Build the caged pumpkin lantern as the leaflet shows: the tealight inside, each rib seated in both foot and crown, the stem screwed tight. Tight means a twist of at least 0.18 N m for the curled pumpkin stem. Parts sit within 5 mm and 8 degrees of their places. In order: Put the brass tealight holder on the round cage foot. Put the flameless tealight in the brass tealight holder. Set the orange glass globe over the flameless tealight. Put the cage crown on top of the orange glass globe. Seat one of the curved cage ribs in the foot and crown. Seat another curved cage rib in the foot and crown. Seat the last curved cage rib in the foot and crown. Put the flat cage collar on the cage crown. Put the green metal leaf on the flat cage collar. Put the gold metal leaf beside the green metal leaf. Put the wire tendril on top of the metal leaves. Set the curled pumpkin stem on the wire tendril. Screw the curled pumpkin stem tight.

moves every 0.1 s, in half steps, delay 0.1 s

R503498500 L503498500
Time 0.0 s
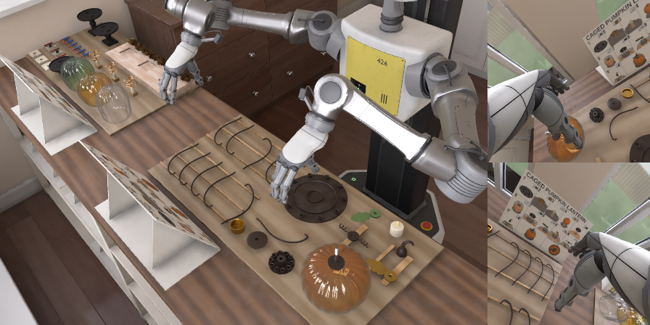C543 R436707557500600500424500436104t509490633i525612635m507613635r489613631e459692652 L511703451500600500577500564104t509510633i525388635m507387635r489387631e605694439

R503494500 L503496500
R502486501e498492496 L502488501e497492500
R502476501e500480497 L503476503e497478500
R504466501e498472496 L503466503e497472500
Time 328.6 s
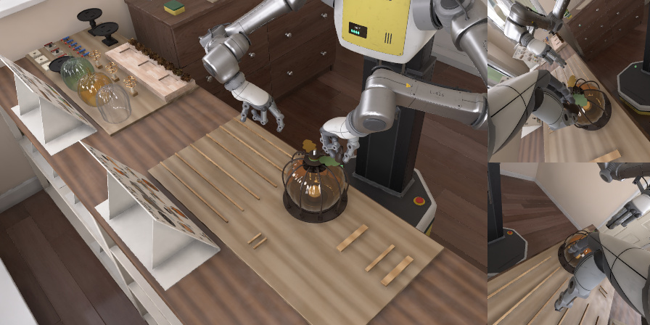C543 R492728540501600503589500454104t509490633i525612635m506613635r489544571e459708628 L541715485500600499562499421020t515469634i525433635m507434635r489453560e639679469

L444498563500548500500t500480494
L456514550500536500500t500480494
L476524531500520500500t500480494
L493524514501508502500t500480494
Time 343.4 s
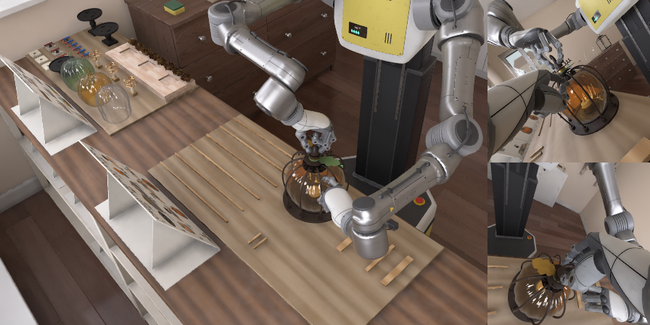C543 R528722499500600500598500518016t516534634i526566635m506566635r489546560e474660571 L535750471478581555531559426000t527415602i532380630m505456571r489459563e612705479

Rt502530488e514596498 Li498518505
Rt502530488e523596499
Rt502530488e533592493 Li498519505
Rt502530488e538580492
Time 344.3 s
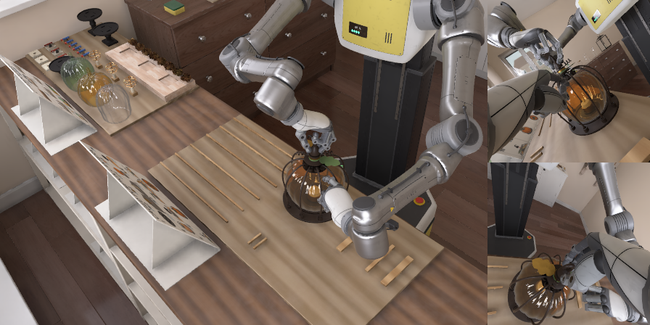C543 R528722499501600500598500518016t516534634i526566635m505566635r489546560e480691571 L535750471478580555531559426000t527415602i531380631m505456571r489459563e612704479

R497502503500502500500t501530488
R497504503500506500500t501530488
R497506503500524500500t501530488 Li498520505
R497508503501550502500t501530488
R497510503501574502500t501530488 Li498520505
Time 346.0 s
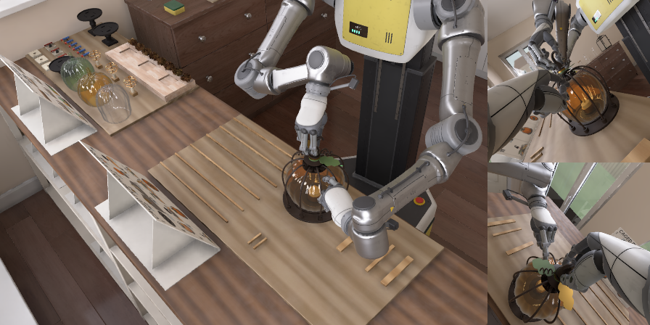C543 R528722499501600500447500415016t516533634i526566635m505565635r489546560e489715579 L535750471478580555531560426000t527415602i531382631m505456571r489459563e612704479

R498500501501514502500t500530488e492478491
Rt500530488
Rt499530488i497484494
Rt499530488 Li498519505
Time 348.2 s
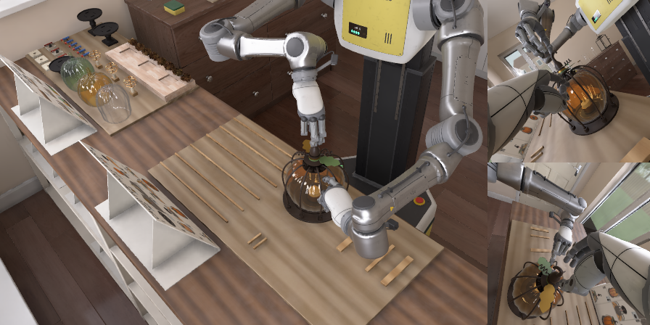C543 R528710499499600501517501402036t514524634i526577635m506576635r489544571e464680586 L535750471478581555531559425000t527415602i532381631m505456571r489459563e612705479

R500498500499394496500
R502496499499394496500
R502498499500394497500
R503498500500394497500
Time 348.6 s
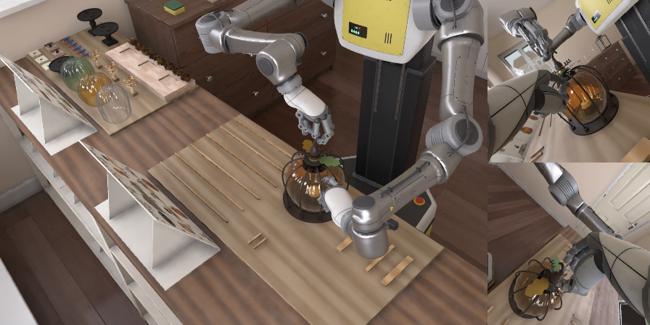C543 R528710499499600500583501444036t514524634i526577635m506576635r489544571e464674586 L535750471478581555531559425000t527415602i531381631m505456571r489459563e612705479

R504498502500392497500
R503498500500392500500
R501500502500394500500
R503500503503392500500e580444424
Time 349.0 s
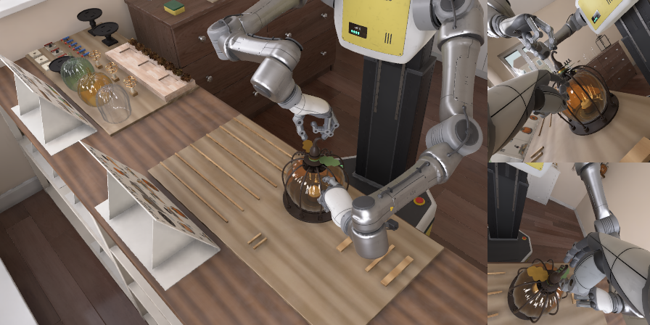C543 R528710499500600499598500520036t514524634i526577635m506576635r489544571e475672571 L535750471478581555531559425000t527415602i531381631m505456571r489459563e612705479

R503500503501392502500e581408429 Le493496501
R501498502501394502500e586400438
R500508503501410502500e576424454
R500522503501434502500e560458465
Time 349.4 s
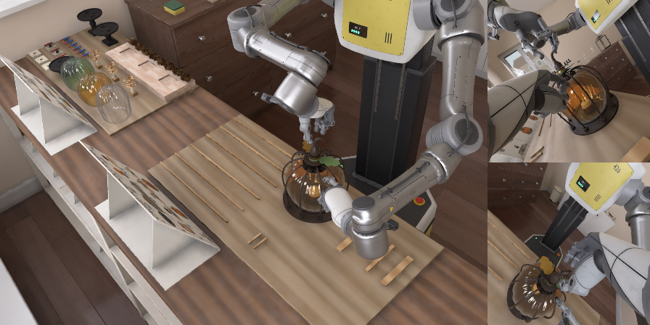C543 R528710499501600500554500584036t514524634i526577635m506576635r489544571e491657557 L535750471478581555531559425000t527415602i531381631m505456571r489459563e612704479

R500540503501462502500e543482477
R498552501500484503500e529492488
R500546503e521500488 Li498521506
R500526503
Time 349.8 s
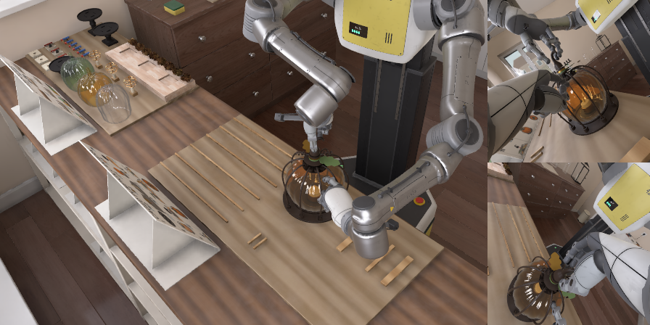C543 R528718499500600501524499597036t514524634i526577635m506576635r489544571e500650553 L535750471478581555531559425000t527415602i531381631m505456571r489459563e612704479

R500510503 L501508504
Li498520505
Li498519505
hold
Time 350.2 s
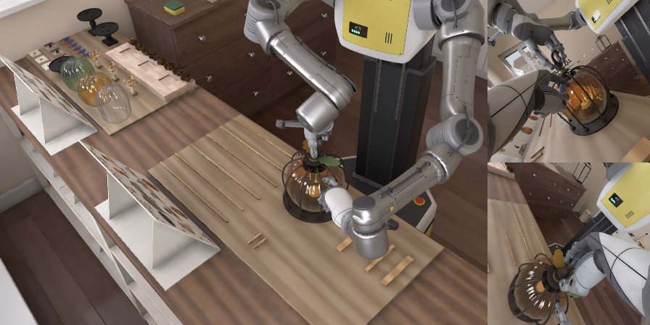C543 R528722499500600500524500597036t514524634i526577635m506576635r489544571e501650552 L535750471478581555531559425000t527415602i531382632m505456571r489459563e612704479

Li498518504
Re500518497
Re493536501
Re490548503
Re491556502
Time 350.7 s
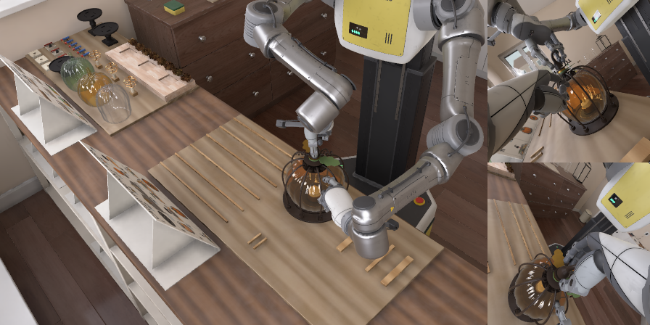C543 R528722499500600500524500597036t514524634i526577635m506576635r489544571e499654552 L536750471478581555531559425000t527415602i531381631m505456571r489459563e612704479

Rt500502500i500497500m500498500
R500502503500502500500t501504500i500496500m500496500
R500500503500504500500i500496500
R500500503500506500500t500503500i500496500m500496500
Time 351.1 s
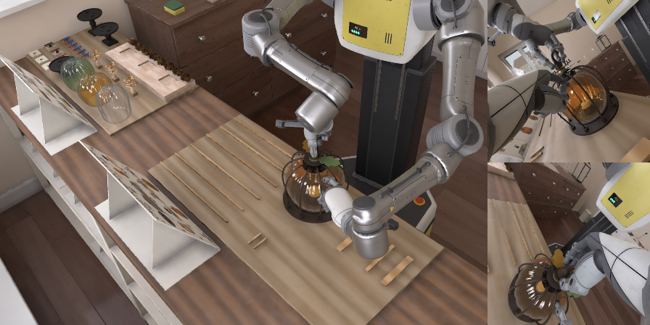C543 R528722499500600500525500597031t515527634i526574635m506573635r489544571e498660553 L535750471478581555531559425000t527415602i531381631m505456571r489459563e612704479

R498500501500508500500t500503500i500496500m500496500
R498500501500510500500i500496500m500496500
R500500503500510500500t500503500i500496500m500496500
R500500503499510498500t500503500i500496500m500496500
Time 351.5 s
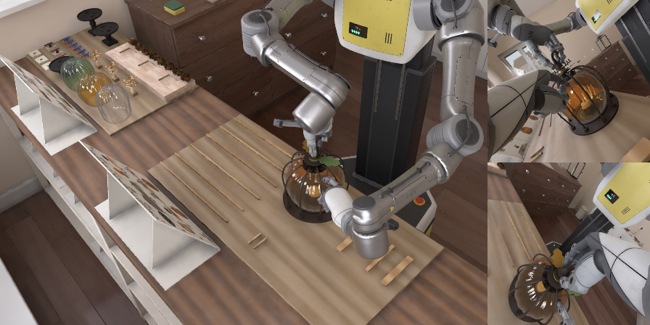C543 R528722499500600500531500595023t515530634i526570635m506569635r489544571e497661553 L536750471478581555531559425000t527415602i531381631m505456571r489459563e612704479

R500502503499522498500i499500500m500496500
R500504503500542500500t501509498i499495499m500496499r500500499e481502511
R498506501500566500500t502522493i498490496m500491495r500500497
R498504501500588500500t503531488i498484494m500487493
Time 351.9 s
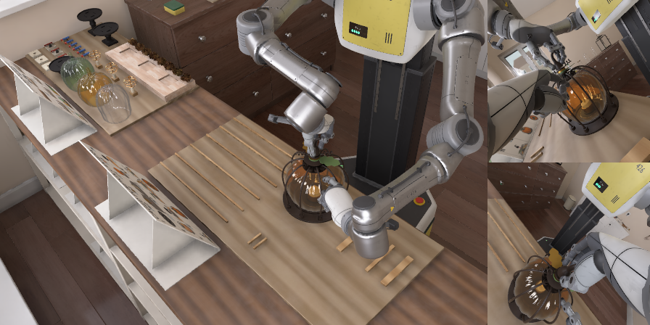C543 R529722499499600500553500585020t515531634i526568635m506567635r489544571e494661555 L536750471478581555531559425000t527415602i531382631m505456571r489459563e612704479

R497504503499602498500t503530489r500500497e423500557 Li499518504
R497502503499606498500t503530488i497484494m499487494r500500497
R497502503499606498500t503530489r500500497e423486573
R497504503500606497500t503530488r500501497
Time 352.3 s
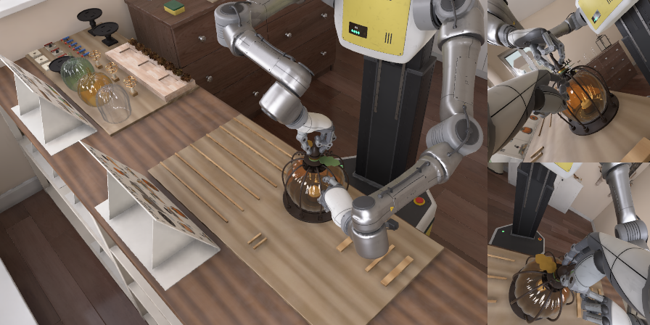C543 R528723498498600500597502526018t516533633i526568635m506566634r489544567e479659567 L535750471478581555531559425000t527415602i531382631m505456571r489459563e612704479

R498504504497604497500t503529489i497483494r500501497e443460569 Li498518505
R498504501497600497500t503529488r500501497
R498504501497590497500t503529489r500501497e485418539
R498504501499576498500t503529489r500501497
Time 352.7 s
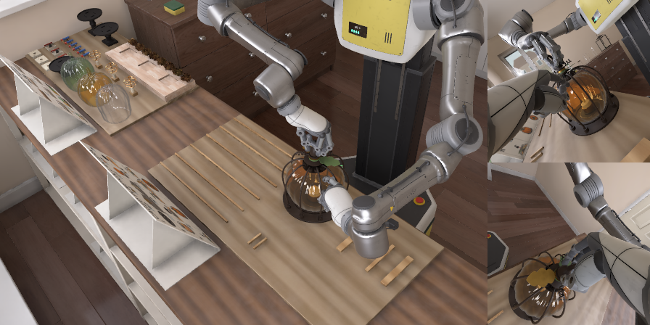C543 R528723498499600501588501452017t516533633i527568635m506566634r489545563e467649581 L535750471478581555531559425000t527415602i531382631m505456571r489459563e612704479

R498504501499564498500t502529489r500501498e506446510
R501504504499558498500t502529489m500488495r500501499e481514521
R501506504499568498500t502529489e466586521 Li499517505
R500506503497586500500t502529489
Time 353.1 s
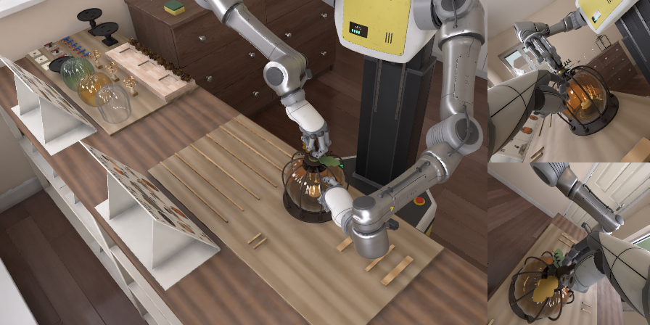C543 R528722499499600501555501416017t516533633i527568635m506565634r489546560e466638585 L535750471478581555531559425000t527415602i531382631m505456571r489459563e612704479

R500504503497600500500t502529489
R501504502497604500500t502529489 Li498517504
R500504500498604501500t502529489e533534446
R500502500498598501500t502529489 Le497502500
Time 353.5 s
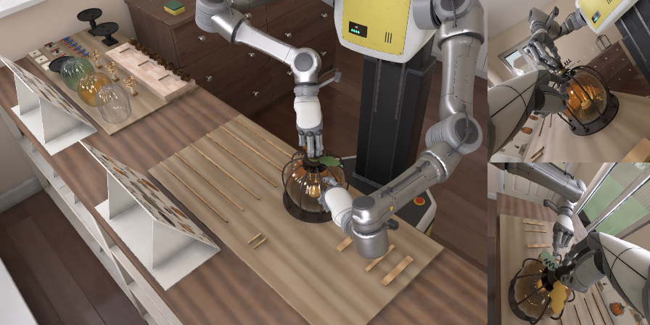C543 R528722499501600500484500401017t516533633i527568635m506565634r489547560e464655584 L535750471478581555531559425000t527415602i531382631m505456571r489459563e612704479

R500500500500576503500t502529489
R500498500500546503500t502530488e530500464 Li499516504
R500496500500522503500t502530488
Rt502530488
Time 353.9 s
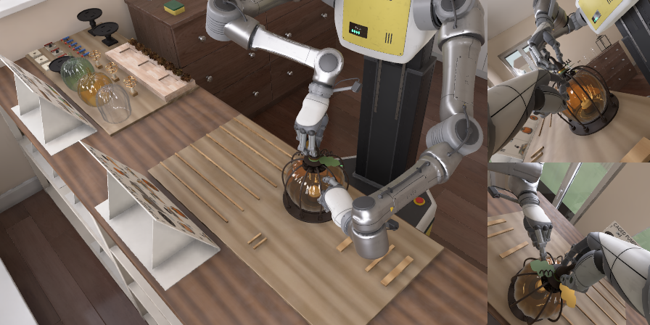C543 R528722499500600500440500420017t516533633i527567635m506565634r489547560e472657574 L535750471478581555531559425000t527415602i531382631m505456571r489459563e612704479

Rt502530488
R500498500500500500500t502530488 Li498516504
Rt502530488
Rt502530488
R500498500t502530488
Rt501516496i498492498m500494498 Li499515505
R500498500500502500500t500499500i500499500m500499500
R500498500500504500500i500501500m500501500
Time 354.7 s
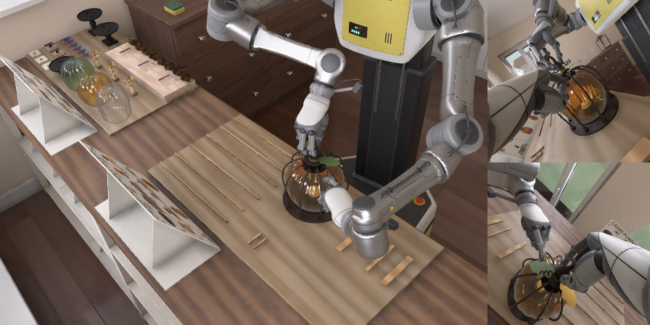C543 R528722499500600500439500421017t516533634i527567635m506565634r489547560e473656573 L535750471478581555531559425000t527415602i531382631m505456571r489459563e612704479

R500498500500504500500
R501498502500504500500t500501500i500502500m500502500 Li499515504
R500496503500504500500t500500499i500502500m500502500
R498482501t500497499i500505500m500506500
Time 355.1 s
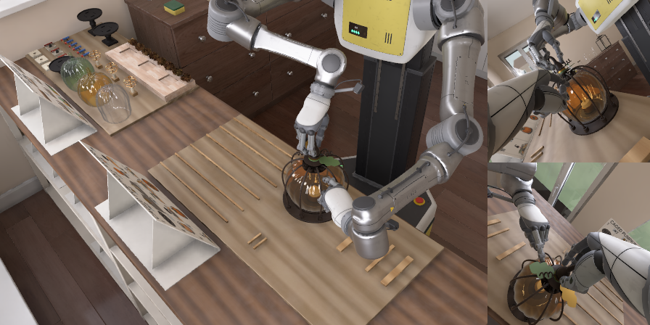C543 R528722499500600500437500423021t515530634i527568635m506566635r489547560e473656572 L535750471478581555531559425000t527415602i531381631m505456571r489459563e612704479

R498458501500498500500t499493500i500507500m500509500r500498505
R500446503500484500500t499495500i499506500m501508500r500497507 Li499516504
R500448503500462500500t499497501m501505501r500497507
R498464501500438500500r500499506e463480547
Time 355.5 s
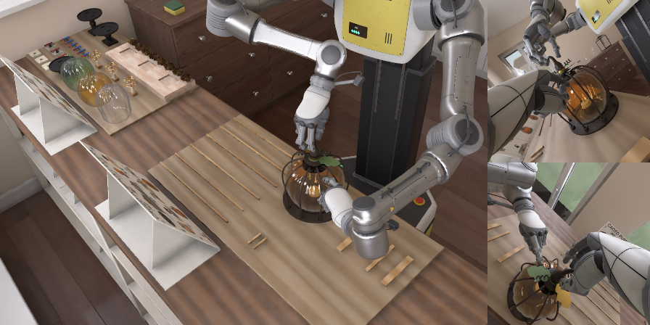C543 R528715499500600500440500420034t514525634i527575635m506575635r489544564e472652574 L535750471478581555531559425000t527415602i531381631m505456571r489459563e612704479

R498482501500414500500e455488562
R500496503499398498500t500501500r500500503e456494566
R498500501500394497500
R498498501500398497500 Li498516504
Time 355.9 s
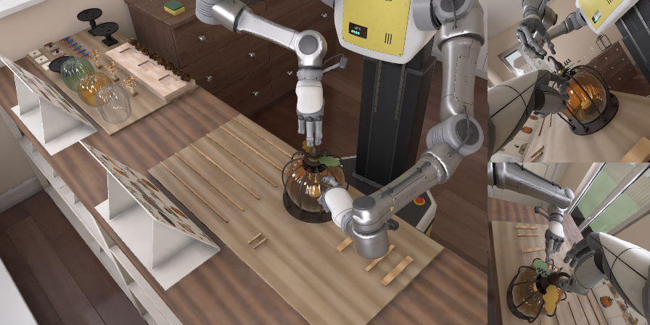C543 R528710499499600501496501400036t514524634i526576635m507576636r489543570e464648585 L535750471478581555531559425000t527415602i531381631m505456571r489459563e613704479

R500498500500408497500e499456514
R500498500500416497500
R499496498499420498500e506516485
R502498499500420497500e502578475
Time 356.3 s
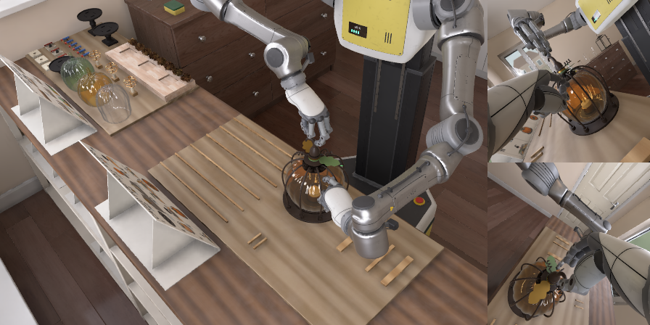C543 R528710499498600501562502421035t514525634i526576635m507576636r489543571e463640589 L535750471478581555531559425000t527415602i531382631m505456571r489459563e612704479

R501500502502414496500 Li499516505
R503502503500404497500
R504500505502396499500 Li499516505
R504500505503394500500 Li498516505
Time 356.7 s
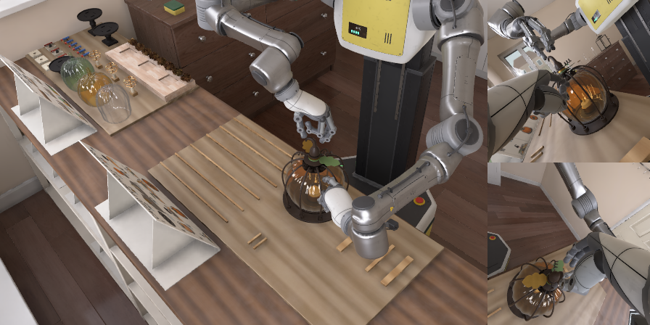C543 R528710498500600499597500475035t514525634i526576635m507576636r489543571e466655581 L535750471478581555531559425000t527415602i531381631m505456571r489459563e612704479

R504500502503394500500e583510409
R503500503503394500500e590492414
R503498503501394502500e593486418
R504500505503394503500e597462431
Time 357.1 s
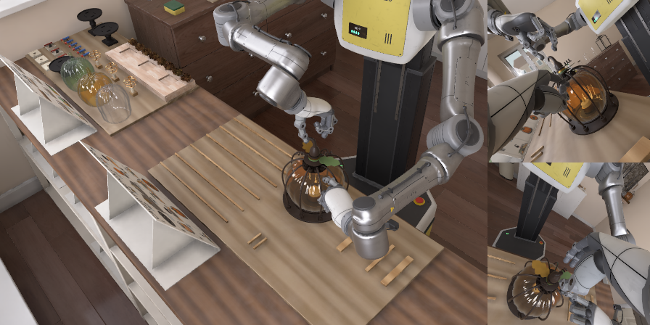C543 R528710498501600499586500552035t514525634i526576635m507576636r489543571e481658565 L536750471478581555531559425000t527415602i531381631m505456571r489459563e612704479

R501508504503404503500e590446445
R500518503501426504500e570458462
R498534504500452503500e549478474 Li499516504
R498548504501478502500e533500483
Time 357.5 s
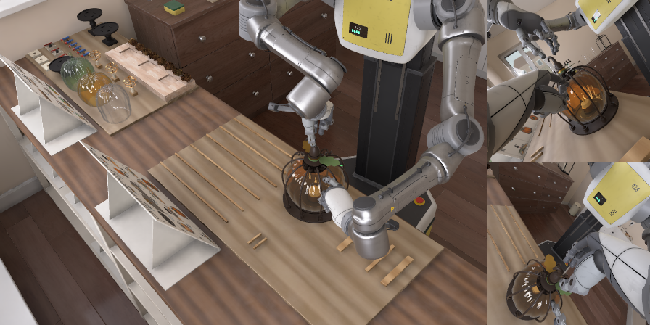C543 R528712498501600500533500594035t514525634i526576635m507576636r489543571e497649554 L536750471478581555531559425000t527415602i531381631m505456571r489459563e612704479

R498548504e516518491
R498534504 Li499516504
R500516503
R500504503
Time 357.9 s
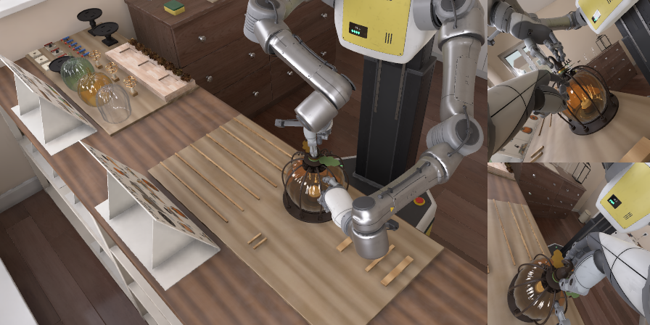C543 R528721499501600501524499597035t514525634i526576635m507576636r489543571e501651552 L535750471478581555531559425000t527415602i531381631m505456571r489459563e612704479

hold
hold
hold
Re494530502
Re490550501
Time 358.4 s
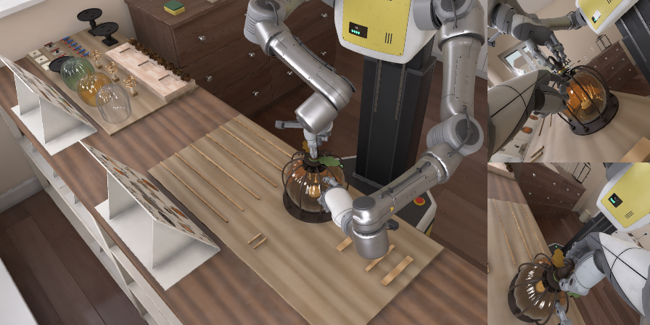C543 R528722499500600500524499597035t514525634i526576635m507576636r489543571e501651552 L535750471478581555531559425000t527415602i531381631m505456571r489459563e612704479

Re491554502
Rt500502500i500498500m500497500e494548502
Rt501505500i500496500m500494499
R500500503500502500500
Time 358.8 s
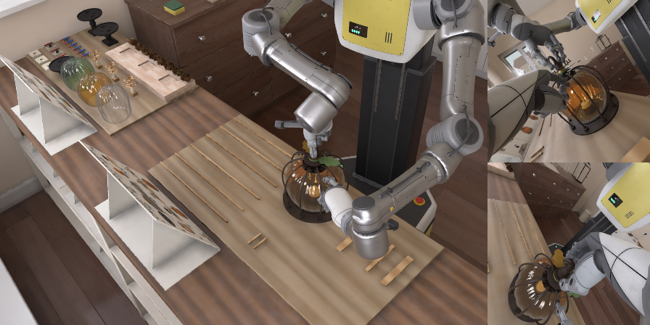C543 R528722499501600500524500597034t514525634i526576635m507576636r489543571e498661553 L535750471478581555531559425000t527415602i531381631m505456571r489459563e612704479

R501498502500506500500t501504500i500496500m500495500e505494496
R501500502500508500500t501503500i500496500m500496500
R500500503498508501500t501503500i500496500m500496500
R500500503500510500500t501503500i500496500m500495500
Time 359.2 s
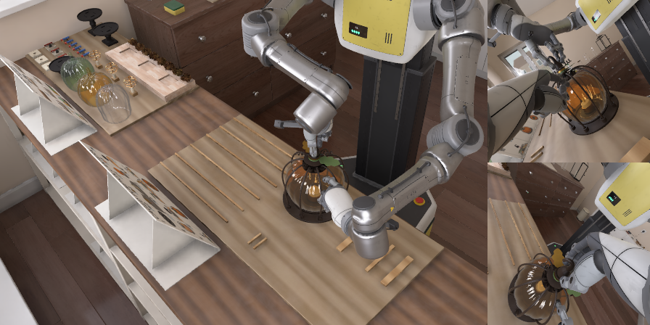C543 R528722499500600500528500596023t515530634i526571635m507569635r489543571e498661553 L535750471478581555531559425000t527415602i531381631m505456571r489459563e612704479

R500500503500510500500t500501500i499500500m500499500
R500504503500518500500t501514496i499494498m500494497r500501498
R500506503500536500500t502525491i498489496m499489494r500500497
R498506501500558500500t503531487i498486495m499486493r500500497e467506520
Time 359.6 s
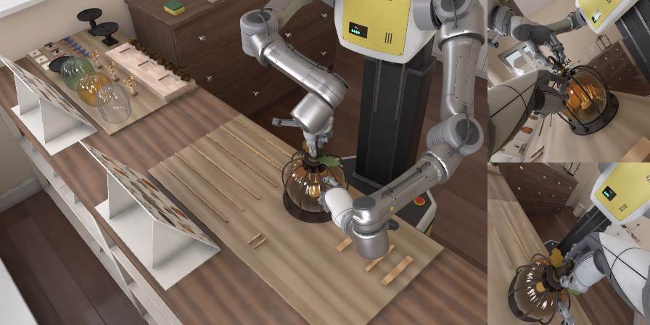C543 R529722499500600500537500593020t515531634i526569635m507567635r489543571e496661554 L536750471478581555531559425000t527415602i531381631m505456571r489459563e612704479

R498506501499582498500t503530488m499488494r500500497
R498506504499600498500t503530488i497485495m500487495r500500497e423504555
R498506504499606498500t503529489r500500497
R498506504499606498500t503530488r500501497e420490570
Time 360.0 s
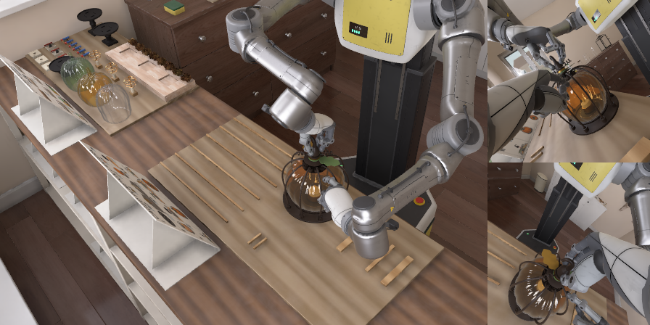C543 R528722498499600500582501558017t516533633i526568635m506566634r489544567e484661562 L535750471478581555531559425000t527415602i531381631m505456571r489459563e612704479

R498506504499606498500t503530488i498485495r500501497
R498506504500604497500t503530488r500501497e440464572
R497506503499600498500t503530488r500501497 Li498516505
R498506501499594498500t502530488
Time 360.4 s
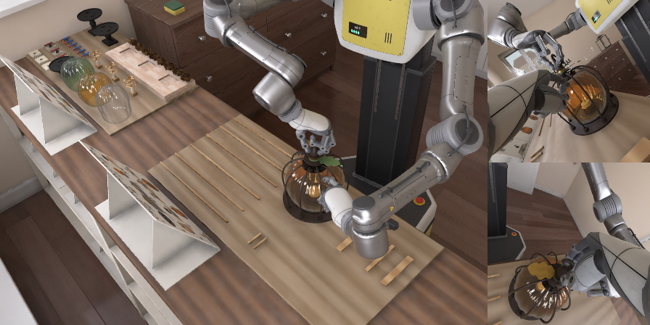C543 R528722498499600500598501483017t516533634i526568635m507565634r489545563e469654577 L535750471478581555531559425000t527415602i531381631m505456571r489459563e612704479

R500506503497582497500t502530488r500501498
R500506503499568498500t502530488r500501499
R503506503500562500500t502530488e490494516
R504508505500570500500t502530488e467578523
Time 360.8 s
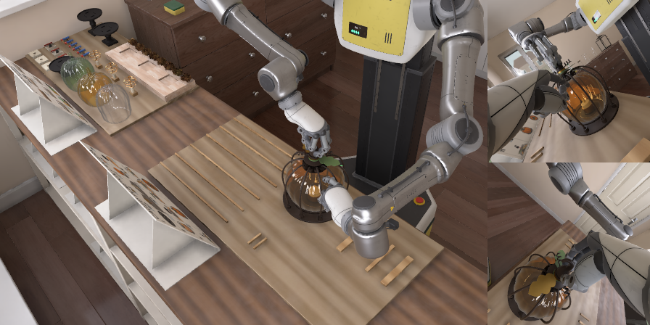C543 R528722498499600501570501428017t516533634i526568635m507565635r489546560e467638584 L536750471478581555531559425000t527415602i531382632m505456571r489459563e612704479

R501508504499586498500t502530488e472604513
R500506503497600500500t502530488
R501506502498604501500t502530488 Li498515504
R502506499498604501500t502530488m499488494
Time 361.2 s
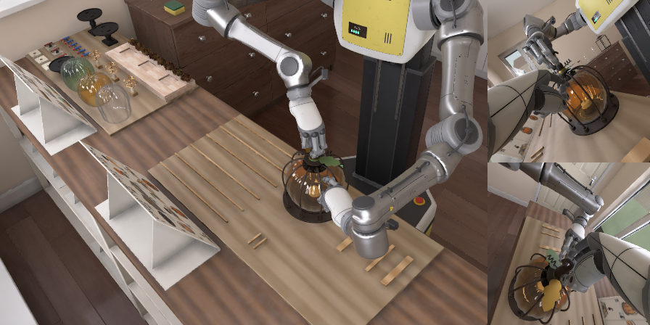C543 R528722499500600501515501401017t516533634i526568635m507565635r489546560e463653586 L535750471478581555531559425000t527415602i531382632m505456571r489459563e612704479

R502506499498598501500t502530488e544522437
R502502499498580501500t502530488
R502500499500550503500t502530488 Li499514503
R499498498501524502500t502530488
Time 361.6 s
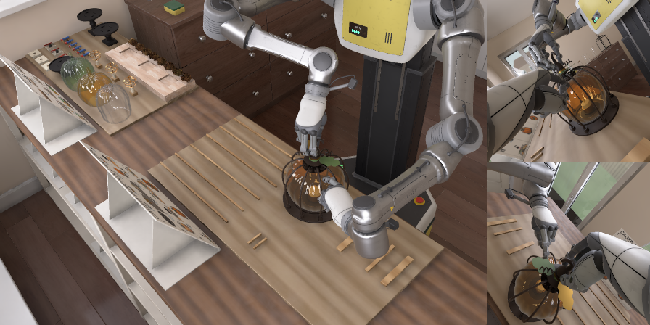C543 R528722499501600499448500415017t516533634i526567635m506565634r489546560e470658575 L536750471478581555531559425000t527415602i530382632m505456571r489459563e612704479

Rt502530488
Rt502530488
Rt502530488 Li499514504
Rt502530488
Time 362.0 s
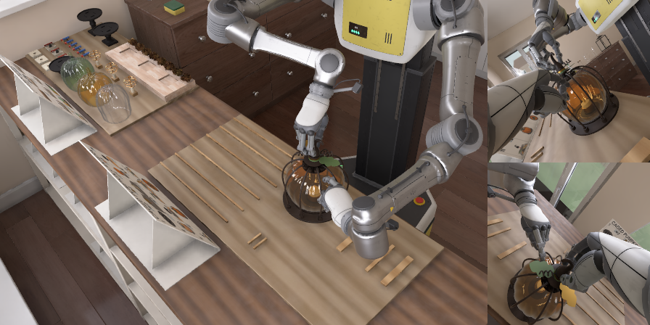C543 R528722499500600500439500421017t516533634i526568635m506565634r489546560e472659573 L535750471478581555531559425000t527415602i531382631m505456571r489459563e612704479

Rt502530488
Rt502530488 Li500514504
Rt501517495i499492498m500494498
R500498500500502500500t500502500i500499500m500499500
Rt500499500i500501500m500501500
R502500499498504501500 Li499514504
R502498499498504501500t500501499i500501500m500502500
